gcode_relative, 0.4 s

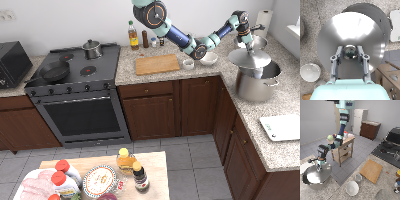R 539 313 279, 42 3 -91, 7 -100 0, 39. Base. Camera 167 -878 950, -18 72 -67, 98 15 -11

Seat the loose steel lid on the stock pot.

G91 G1 X47.8 Y-36.1 Z-13.4 A0.0 B0.0 C0.0 S30.1
